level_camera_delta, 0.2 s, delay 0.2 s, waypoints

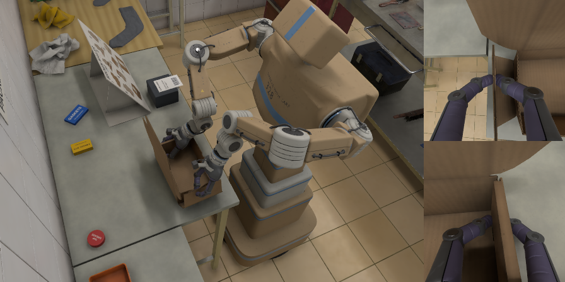R -149 1172 810, -68 70 -20, -31 -4 95, 4, tips 0 -9 145, 0 11 146. L 0 1063 581, -40 86 -31, -45 11 89, 0, tips 0 7 145, 0 -7 146. Base. Camera 1189, 4 80 60, 100 -5 0

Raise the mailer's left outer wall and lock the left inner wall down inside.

R500503501500500499497t500509497i500480490 L500499502502500501500t500499499i500502499 B500500500
